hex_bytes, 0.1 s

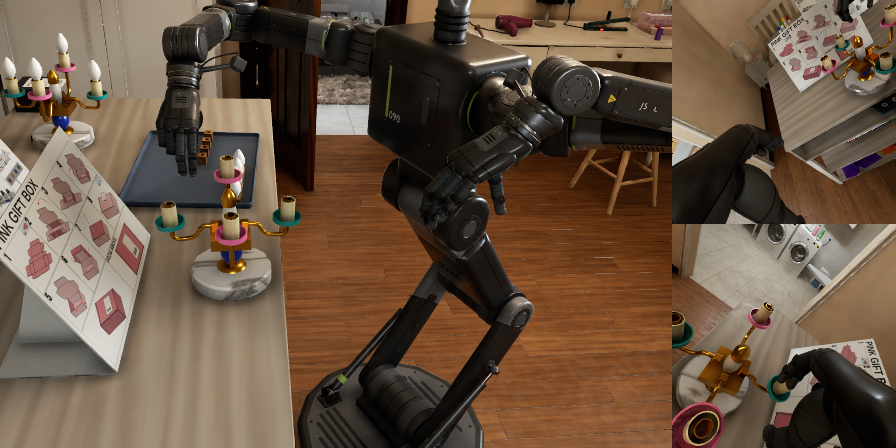R -251 560 1115, -2 100 0, 5 0 -100, 52, tips 15 13 124, 24 80 125, 7 80 125, -10 40 66, -22 39 59. L 213 469 816, -1 100 0, 97 1 23, 96, tips 15 12 123, 21 -106 124, 4 -106 125, -13 -107 122, -28 -104 102. Base. Camera 1652, 3 52 85, 100 -5 0

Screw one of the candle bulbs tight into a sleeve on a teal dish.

80C6F985D7FA80D716744800800800800800800800800800800800800800800800800800800800800800000800800800800800800800800800800800800800800800800800800
